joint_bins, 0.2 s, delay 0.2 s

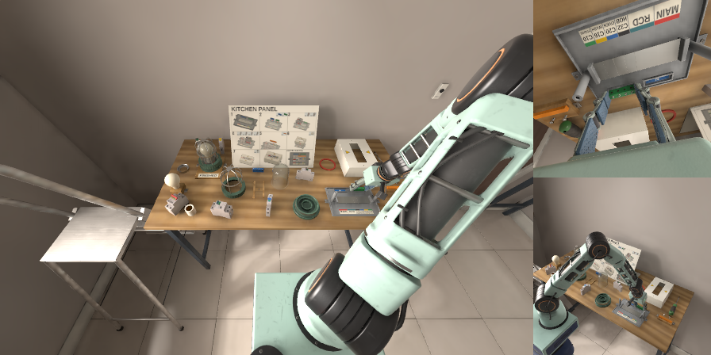R joints 43 38 5 112 36 16 107, 474 -289 39, 35 -1 -94, 1 100 -1, 54. Torso joints 413. Base. Head 0 50. Camera -3 135 685, 64 0 -77, 0 -100 0

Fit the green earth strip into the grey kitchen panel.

129 129 130 128 129 126 126 121 128 128 128 128 128 128
